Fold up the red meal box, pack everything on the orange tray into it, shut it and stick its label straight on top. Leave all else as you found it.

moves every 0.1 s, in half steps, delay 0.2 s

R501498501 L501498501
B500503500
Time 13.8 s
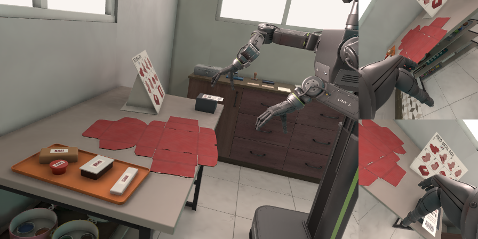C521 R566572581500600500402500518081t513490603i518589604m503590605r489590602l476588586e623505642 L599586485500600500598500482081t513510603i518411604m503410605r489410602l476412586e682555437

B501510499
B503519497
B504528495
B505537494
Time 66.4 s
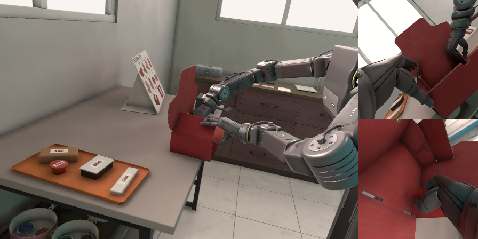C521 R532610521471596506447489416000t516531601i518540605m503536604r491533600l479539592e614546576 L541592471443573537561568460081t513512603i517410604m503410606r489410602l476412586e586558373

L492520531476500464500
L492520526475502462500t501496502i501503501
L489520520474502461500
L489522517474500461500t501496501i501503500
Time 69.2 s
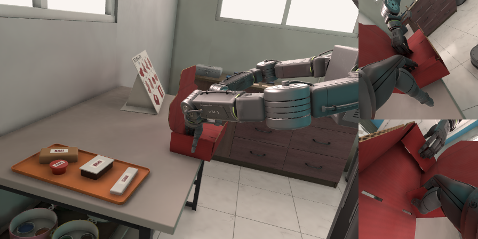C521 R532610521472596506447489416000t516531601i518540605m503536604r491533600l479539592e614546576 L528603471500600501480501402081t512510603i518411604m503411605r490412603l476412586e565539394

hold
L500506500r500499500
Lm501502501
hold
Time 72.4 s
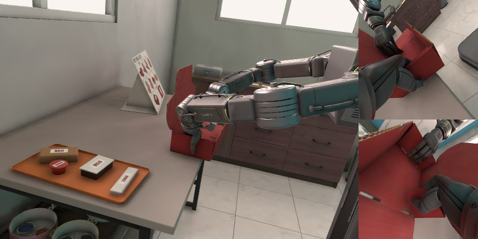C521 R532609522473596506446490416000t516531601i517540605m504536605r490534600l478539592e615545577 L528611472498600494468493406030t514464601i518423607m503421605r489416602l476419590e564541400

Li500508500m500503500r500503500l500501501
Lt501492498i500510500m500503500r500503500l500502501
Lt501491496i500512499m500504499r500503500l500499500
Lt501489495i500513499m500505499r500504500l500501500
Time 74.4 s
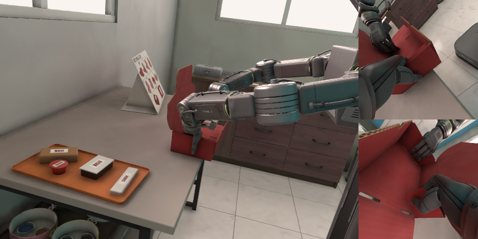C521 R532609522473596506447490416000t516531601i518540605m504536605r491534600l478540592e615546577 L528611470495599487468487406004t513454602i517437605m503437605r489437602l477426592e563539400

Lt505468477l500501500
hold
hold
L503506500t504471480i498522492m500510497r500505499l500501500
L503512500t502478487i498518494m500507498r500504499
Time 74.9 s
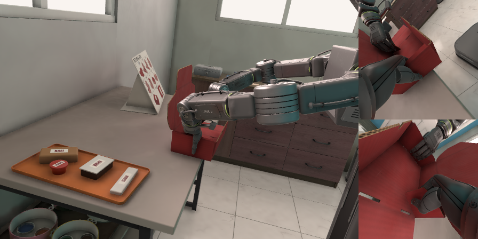C521 R532609522473596506447490416000t516531601i518540605m504536605r491534600l478540592e615545577 L528611470495599487468487406004t514454603i519438605m504437605r490437602l477428592e563539400

L503516500t501483491i498515496m500506499r500503499l499500500
L503522500t501486493i499512497m500504499r500502500l500499500
L501526499t501487494i500510498m500502500
L503528497t501487495i500508499e498510514
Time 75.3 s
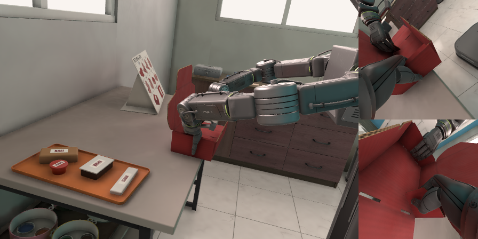C521 R532609522473596506447490416000t516531601i518540605m504536605r491534600l478540592e615546577 L528611470495599488468487406004t513455603i517439604m504438604r490438601l477428592e563540400

L501528496t501488494i500506499m499500500l500499500
L501526496t502483492i500504500m500501500r500502500
Rt503533479r500499500 L501526496t502484493
Ll500499500
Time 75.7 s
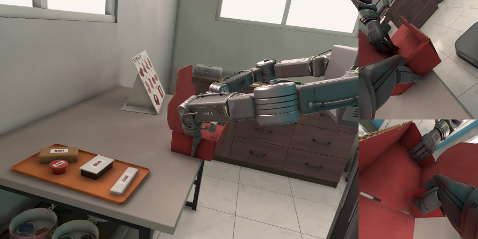C521 R532609522473596506447490416000t516531601i518540605m504536605r491534600l477540592e614545577 L528613470495599488468487406006t513457604i518440604m503438604r490439602l477427592e563540401

Lt502485493
Li499503500
hold
Lt502485494
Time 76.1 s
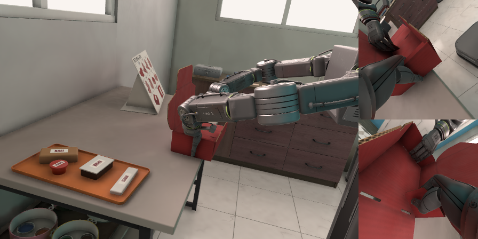C521 R532609522473596506447490416000t516531601i518540605m504536605r491535600l477540592e614546576 L528613471494599488468487406006t513458604i518440604m504439604r490440602l476426592e563540401

Li500502500
hold
L499502499500500500500
hold
hold
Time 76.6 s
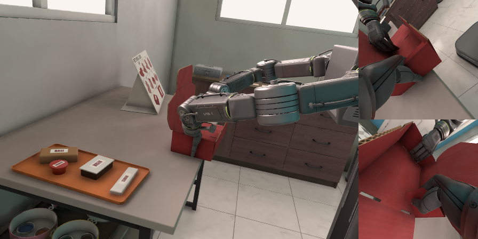C521 R532609522473596506447490416000t516531601i518540605m504536605r491534600l477540592e614546576 L528613471494599488468487406006t513458604i518441604m504439604r490440602l476426592e563540401

Lt501485494
L501498499500500500500r500502500
Li499504500
hold
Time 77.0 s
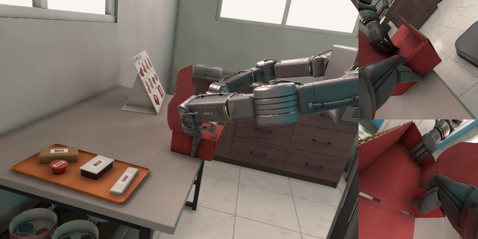C521 R532609522473596506446490416000t516531601i518540605m504536605r491534600l478539592e615545577 L528613471494599488468487406006t513458604i518440604m504439604r490440602l476426592e563540401

hold
L503500500t501486494i500504499
L503498500500500500500
hold
hold
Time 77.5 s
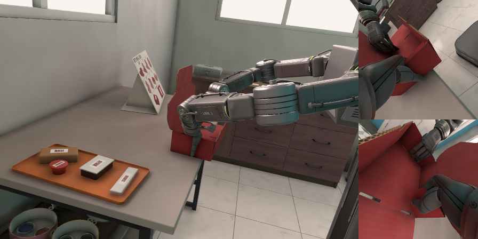C521 R532609522473596506446490416000t516531601i518540605m504536605r491534600l478540592e615545577 L527613470494599488467487406006t513458604i517440605m504439604r490440602l476426592e563540401

hold
Rt501522490i498485493m501493496l499500500 Lt500492497i500502500r500501500
Rt500504499i500497499m500499499l499500500 Lt500499500i500501500m499500500r500501500
Rt500499500i500501500m500501500r500501500l500501500 Lt500501500i500499500m500499500r500499500l500499500
Rt500499500m500502500r500502500l499502500 Lt500501500i500498500m500498500r500498500l500498499
Rt500499499i500503500r500503500l500503500 L501500499t500501500i500497500m501497500r500497500l500497499
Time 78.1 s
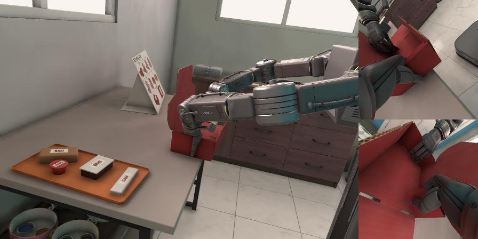C521 R532609522473596506446490416000t516530602i518541605m503537605r491534600l478539592e615545577 L528613470494599488467486406007t513459604i518439605m504439604r490440602l476426592e563540401

Rt500499499i500503500m500503500r500503500l500503500 Lt500502500i500497500m500497500r500497500l500497499
Rt498494501i500511499m500513501r499512501l499512501 Lt500511499i500493500m500493500r500493500l500493497
Rt497486502i501522499m500519500r499520502l499518500 Lt500522500i500488501m500487501r500489500l500492497
Rt497479502i500522500m500520501r499522502l499519500 Lt499526500i500484500m500487500r500488500l500493497
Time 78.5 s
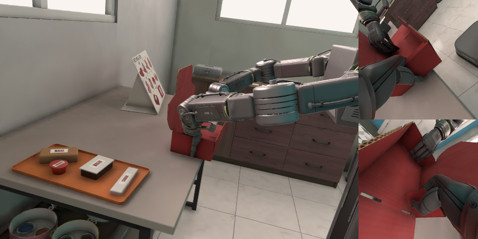C521 R532610522473596506447490416001t516526602i517541605m503539605r491537600l478542592e615545577 L528613470494599488467487406012t513461605i518436605m504436605r490437602l477424591e563540400

Rt497474500i500521500m500518500r500520501l499516500 Li500484499m500492500r500494500l500494497
Rt499478499i500517500m500520500r500519500l499518499 Li500486499r500499499l500495497
Rt500485499i500517500m500520500r500521500l499520496 Lt500504500i500490499m499501501r500503500l500498499
Rt501492499i500517500m500520500r500518500l500522490 Lm499501500r500504500l499499500
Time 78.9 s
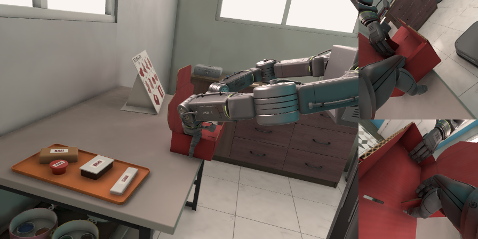C521 R532610522473596506447490416046t512505604i518565605m503562606r490561602l477563593e615545577 L528612470494599488467487406050t512485605i518423605m504422605r490425603l477417588e563540400

Rm500515500r500514500l501517490 Li500501500r500504500l499500500
Ri500507499r500509499l501512491 Li500505501r500504500l500502501
Rr500506499l500503498 Li500506501m500499501r500503500l500503501
Rl499499501 Li500506501l500503502
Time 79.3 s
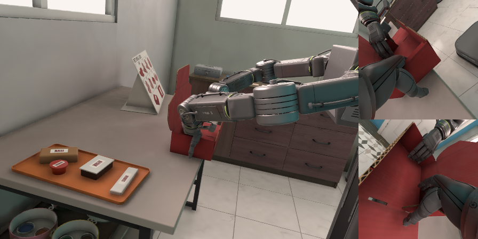C521 R532610522473596506447490416081t513489603i518586605m503586606r490584603l477587586e615545577 L528612471494599488467487406058t512489605i518414605m503424605r490429602l476416588e563540400

Rr500501500l499497502 Li500506501l500503502
Li500505501l500504502
Li500504500
Lm501498500l500504501
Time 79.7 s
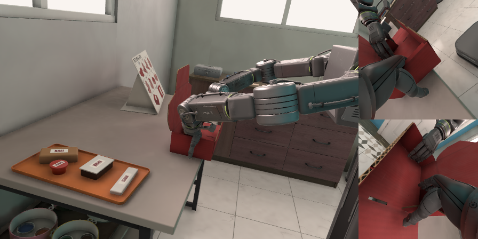C521 R532610522473596506447490416081t513489603i518588605m503589606r490590602l477589585e615545577 L528612471494599489467487406056t512489605i518419605m503424605r490432602l476419589e563540400

Li500503500l500504501
Rl500499501 Lm501497500l500504501
Rl500498501 Ll500503500
Rl499500500 Li500501500l500504500
hold
Rl500499500 Li500500501
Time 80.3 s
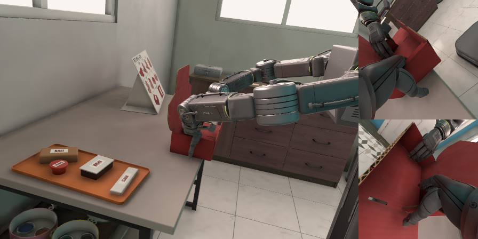C521 R532610522473596506447490416081t513489603i518588605m503589606r490590602l477586586e615545577 L528612470494599489467487406054t512489605i518422605m504423605r490432602l477428592e563540400

Rl500499501
Rl500500501 Lm499498500
Li500499499
Rl500501499 Li500499499m500501500
Lm500502500
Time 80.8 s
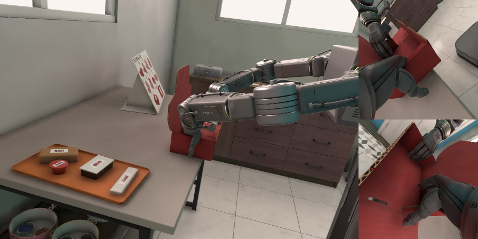C521 R532610522473596506447490416081t513489603i518588605m503589606r490590602l477586587e615545577 L528612470494599489467487406055t512489605i518422606m503421605r490432602l476430592e563540400

Li500499500m500503500
Li500498500
hold
hold
Li500498500m500502500
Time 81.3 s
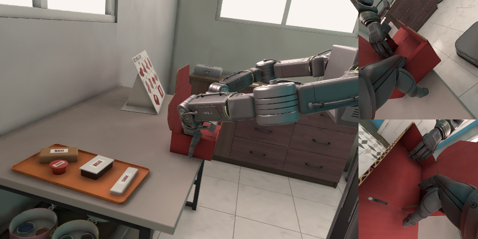C521 R532610522473596506447490416081t513489603i518588605m503589606r490590602l477585587e615545577 L528612470494599489467487406054t512489605i517421605m503423605r490432602l476430592e563540400

Lm500503500
Lm500504500
Li500497499m500504500
Lm500504500
Lm500504500
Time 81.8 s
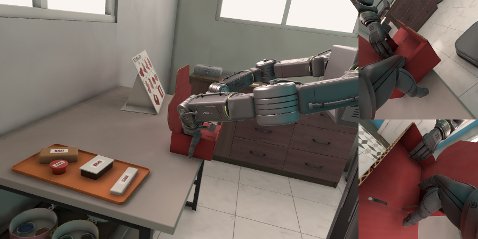C521 R532610522473596506447490416081t513489603i518588605m503589606r490590602l477585587e615545577 L528612470494599489467487406052t512489605i517421606m503428605r490432602l476430592e563540400

Li501497500
hold
hold
hold
hold
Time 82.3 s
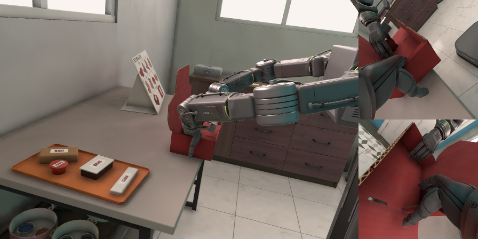C521 R532610522473596506447490416081t513489603i518588605m503589606r490590602l477586587e615545577 L527612470494599489467487406051t512489605i518420605m503432605r490432602l476430592e563540400

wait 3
R503498500500504500500 L503502500500500500500
R509492503497514497500 L504500498501498496500i500497499
R516486504496524493500 L507488501504498496500
R526478508496534490500 L507456504507498496500
R533474509494538489500 L509428508510500496500i500502501
R534476510494540489500 L510418507511500497500i500505501
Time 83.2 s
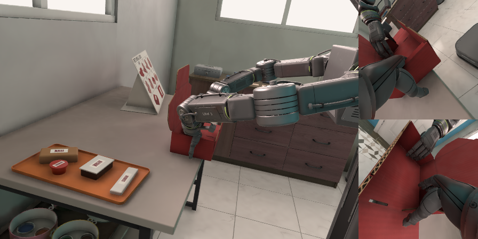C521 R533609522475597506441490420081t513489603i518588605m503589606r490590602l477586587e615545578 L528612470496599490468489406052t512489605i518418605m503432605r490432602l476430592e563540400

R531476511493542490500 L510420507511500497500i500506501
R530472512491542492500 L507420507510498496500i500506500e501468484
R529462511486542495500 L505426518510496496500i500505500
R530454512483542498500 L503446544506494497500i500504500
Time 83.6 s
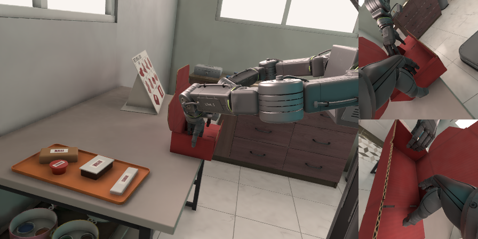C521 R538605524483598508423492436081t513489603i518588605m503589606r490590602l477587586e620545581 L529600472498600496468495405050t512489605i518422606m503432605r490432602l476430592e564536396

R531450513483540500500 L503476566i500504500
R530446512483540500500 L515512577500496500500i500504500
R531450513482538502500 L522538573i500505500
R539462515482538505500e537498522 L521556553e494526547
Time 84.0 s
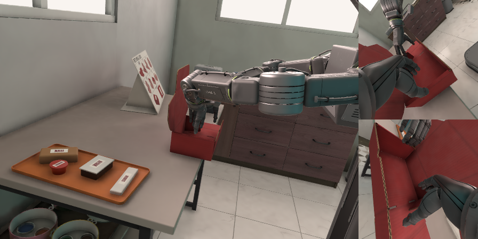C521 R543598526486599503410489458081t513489603i518588605m503590606r490590602l477587586e625545585 L529590478500600500470500404047t513489605i518428606m503432605r490432602l476430592e563532398

R547478517482538508500 L515568536e497534541
R554494518480538509500 L512580525e501542537
R557500518480538512500 L510586521e504550537
R561494520480536512500 L509576517e506544531
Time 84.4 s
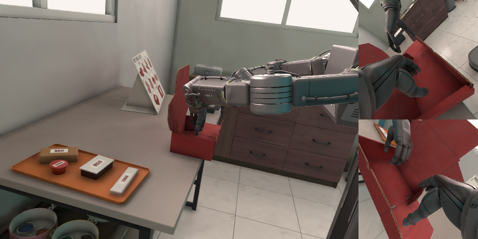C521 R549591529484599495403483482081t513489603i518588605m503590606r490590602l477587586e632545589 L532598489500600499471499404045t512489605i518432606m503432605r490432602l476430592e561536406

R560494521482536516500 L506558511e506534522
R550514517485534519500 L503542503e506524514
R536540512488530522500 L501532499501500501500
R519552507492526526500 L500524497
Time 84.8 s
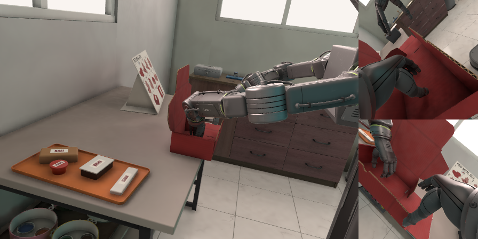C521 R559590532474596489403475506081t513489603i518588605m503590606r490590602l477587586e644548592 L533612492500600499471499404044t512489605i518432606m503432605r490432602l476430592e562544412

R507550501495518523500 L500528497
R499532499498510514500
R496516499499504507500 L500528494i499499500
R496504499500502503500 L500528494t500498500i499498500
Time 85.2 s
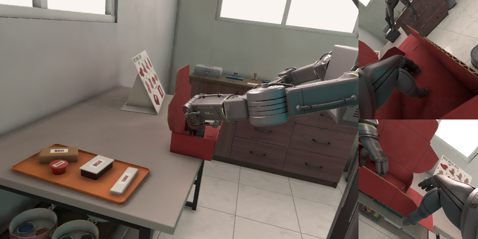C521 R564597534459591488410463523081t513489603i518588605m503590606r490590602l477587586e650555591 L534613493499600500472500404045t512490604i518433605m503433605r490432602l476430592e562545413

hold
Li499498501m500499501
L500528494t500497500
Lt500497501i499497501
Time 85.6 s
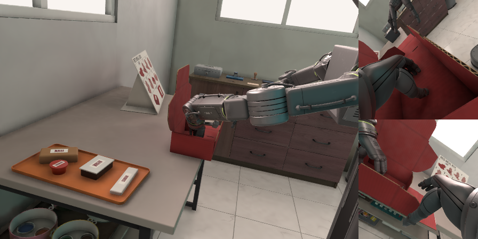C521 R563599534456589489412460525081t513489603i518588605m503590606r490590602l477587586e651557590 L534614493499600500471500404045t512490604i518433605m503433605r490432602l476430592e562545413

hold
Lt500497501m500499501
hold
Lt501497500
Li499497501
Lt501496500
